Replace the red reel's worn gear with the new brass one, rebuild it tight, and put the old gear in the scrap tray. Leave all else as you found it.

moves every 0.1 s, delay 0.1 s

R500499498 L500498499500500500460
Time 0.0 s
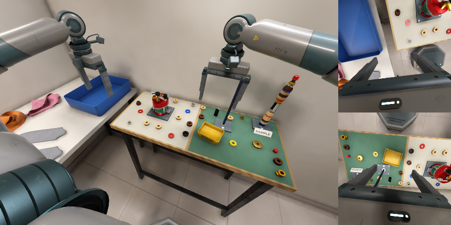C543 R551586357500600500410500544128e608531295 L417586377500600500590500456128e361539317

R503498495 L500493499500500500460
R508497490 L501485498500500500460
R518494481 L501477498e504494504
R527492471 L501473498
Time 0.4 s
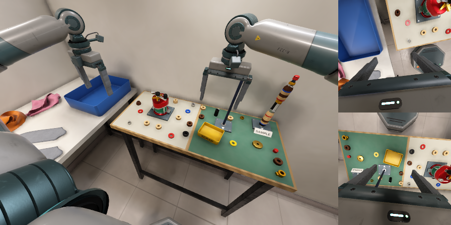C543 R552586356500600500410500544128e609531295 L418584377500600500590500456128e362539317

R534491464 L501478498500500500460
R536490461 L501486498500500500460
R532491464 L500494498500500500460
R525492471 L500498499500500500484
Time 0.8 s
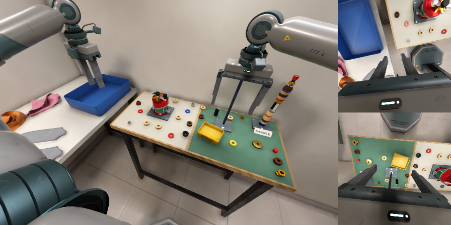C543 R563583345500600500410500544128e620530287 L418577377500600500590500456040e362536318

R516495481
hold
R504499496
L500499499
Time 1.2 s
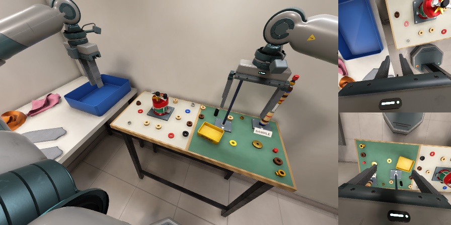C543 R568582339500600500410500544128e627530281 L417577377500600500590499456034e362536318

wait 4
R500499498 L501498498
L501497497
R501498497
hold
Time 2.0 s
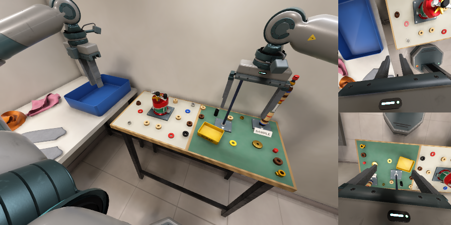C543 R568582339500600500410500544128e628530280 L417577377500600500590499456034e362536318

R501499498
hold
hold
B501503500
B502514500
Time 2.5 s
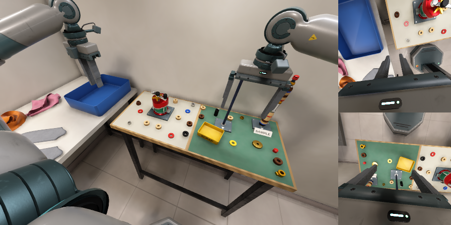C543 R568582339500600500410500544128e628530280 L418577377500600500590499456034e362536318

B504528500
L497501500500500500500 B507543500
L495503501 B509553500
B510559500
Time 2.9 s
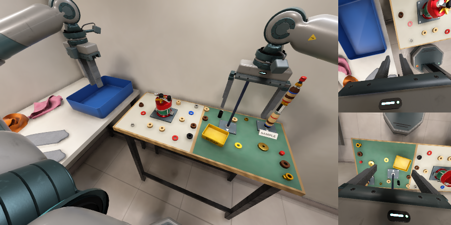C543 R568582339500600500410500544128e627530281 L417577377500600500590500456034e361536319

B510560500
B509556500
B508548500
B506536500
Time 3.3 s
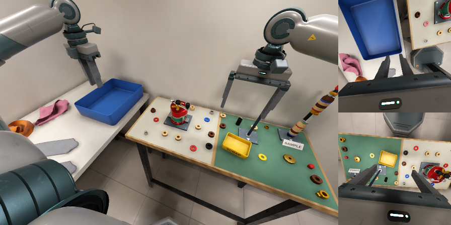C543 R568582339500600500410501544128e628530280 L417578377500600500590499456034e363537318

B503522500
hold
hold
hold
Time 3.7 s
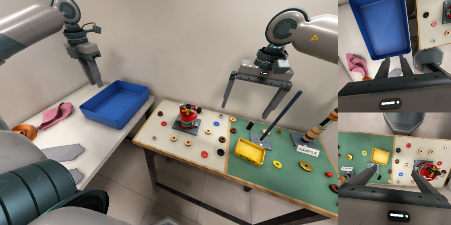C543 R569582338501600499410501544128e629530279 L418578376500600499590499456034e364536317

hold
hold
hold
hold
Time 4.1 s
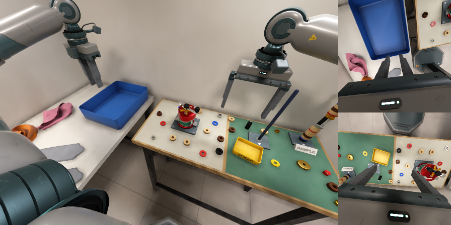C543 R568582339500600500410500544128e628530280 L417577377500600500590500456034e362537318

hold
hold
hold
hold
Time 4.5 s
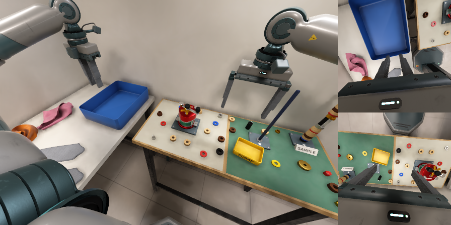C543 R568582339500600500410500544128e628530280 L417577377500600500590500456034e362536318

hold
L501498499
L504495500501501501500
L509491502501502501500
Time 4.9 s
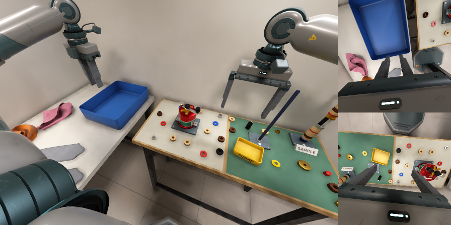C543 R568582339500600500410500544128e628530280 L417577377500600500590500456034e362536318

L516487505502503502500
L524483507502504502500
L532480509503506503500e523476520
L540478510503508503500e529474524
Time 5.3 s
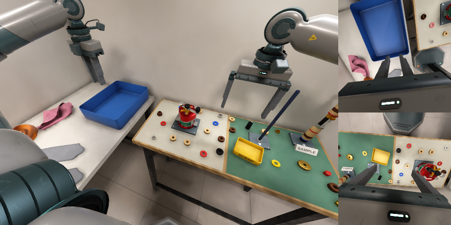C543 R568582339500600500410500544128e628530280 L422574379498600501589502454034e365532321

L549477510504510503500e535474528
L559478509504511503500e540471529
L568480507503512503500e547471532
L575483503502514502500e553473533
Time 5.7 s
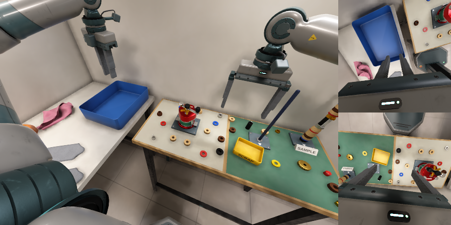C543 R568582339500600500410500544128e628530280 L437567383495600505583507445034e376523329

L582487499501515501500e558478534
L587492494501516500500e561483534
L589497489500516500500e564487533
L589501483499517499500e565492531
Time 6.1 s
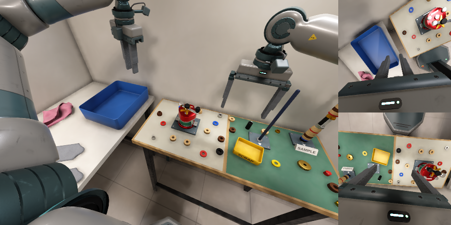C543 R568582339500600500410500544128e628530280 L463562384493599508573510432034e394514340

L587505478497516498500e565497528
L583507474496516498500e563502525
L577509471496515497500e559504521
L569509470496514497500e554508518
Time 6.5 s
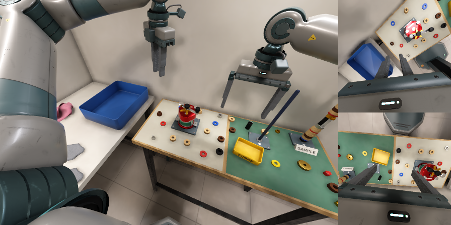C543 R568582339500600500410500544128e627530280 L492564378495600506559508419034e415512349

L559509471496512497500e547508514
L548508474496509497500e540510512
L537507478497507498500e531509509
L526505483498505498500
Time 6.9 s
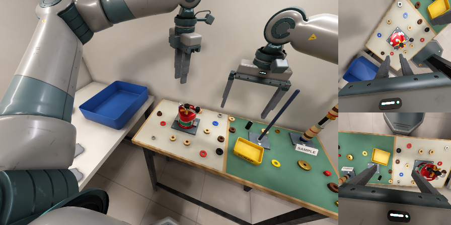C543 R568582339500600500410500544128e627530280 L513567369498600502546503411034e431514354

L515502489
hold
hold
hold
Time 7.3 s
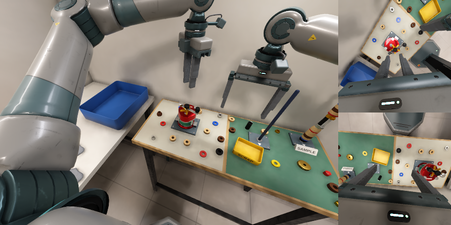C543 R568582339500600500410500544128e627530280 L520569365500600501542501409034e436516356

hold
hold
hold
L499499499
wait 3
R508500495 L500503499499523500500
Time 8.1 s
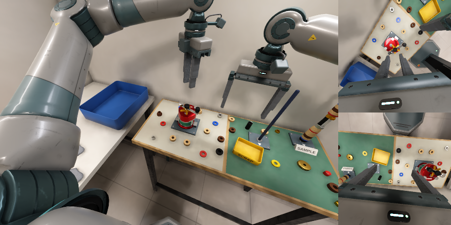C543 R568582339500600500410500544128e627530280 L520569365500600500542500409034e436516356

R518500491 L500507499499547500500
R533501485 L500511499499566500500e504521508
R544502480 L500512499500571500500e504520507
R553503476 L500511499500572500500e504519506
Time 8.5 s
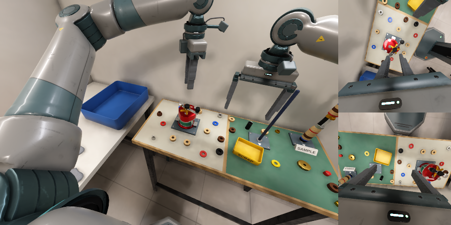C543 R573582336500600500410500544128e631531277 L520571365500600499503499400034e437520357

R556503474 L500510498501573500500e504520506
R558503473 L500511499500573500500e504520506
R557503474500500500500 L500511499500573500500e503520506
R557503474 L499512499500573500500e504521506
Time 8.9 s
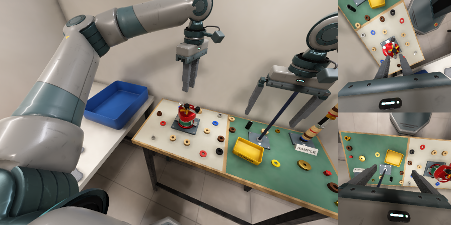C543 R591583329500600500410500544128e642534264 L520574365500600500427499431034e437525359

R554503475 L500512499500573499500e502519505
R545502479 L500512499500573499500e501518504
R533501484 L499511499500573499500
R519500491 L499511499500574500500
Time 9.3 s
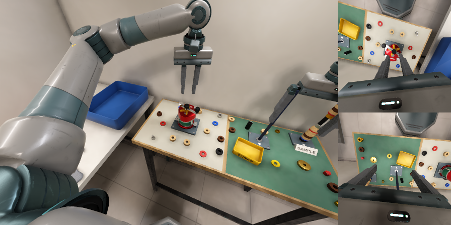C543 R609585321499600500410499544128e651537249 L520579365500600499400500509034e437532361

L498511500500573500500
L499512500500573500500e503516503
L499511499500568499500
L499507499500549499500
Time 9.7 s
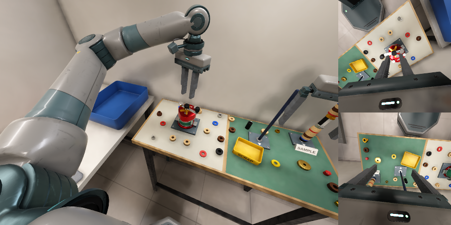C543 R614585319500600500410500544128e653537246 L519583365500600500441500581034e438538362

L499503498500527500500
L499500499500509500500
hold
hold
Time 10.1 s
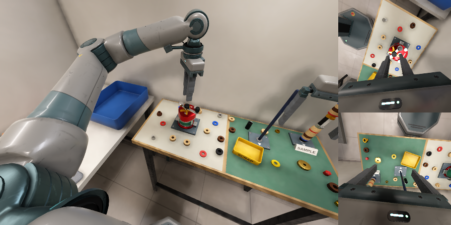C543 R614585319500600500410500544128e653537246 L519585365500600500481500598034e438540362

hold
hold
R498499499
R498499500 L499499500
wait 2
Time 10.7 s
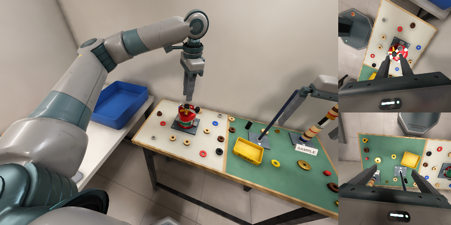C543 R614585319500600500410500544128e653537246 L519585365500600499480501598034e438540362

R499499499
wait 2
L500508498500501500500
L500517497500502500500
L501525497500503500500
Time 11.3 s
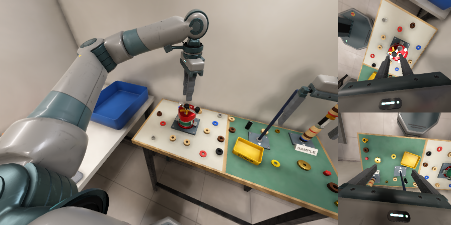C543 R614585319500600500410500544128e653537246 L519585365500600499480501598034e438540363

L501526497500503500500
L501523498
L500519498
L499511499
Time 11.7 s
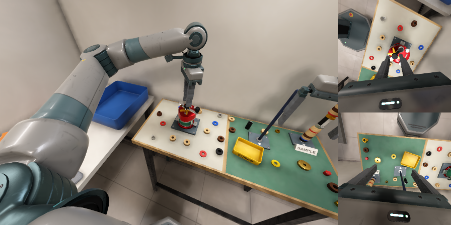C543 R614585319500600500410500544128e653537246 L520594364500600499483501599034e437546363

hold
hold
hold
L500499499501477500466e497473497
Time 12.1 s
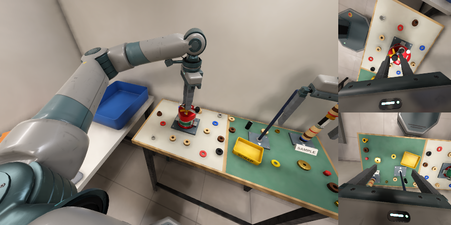C543 R614585319500600500410500544128e653537246 L520597364500600499484501599034e437547363

L500499499501453500500e496466496
L500499499501434500500e497468496
L500499499500428500500
L500499499500427500500e499488498
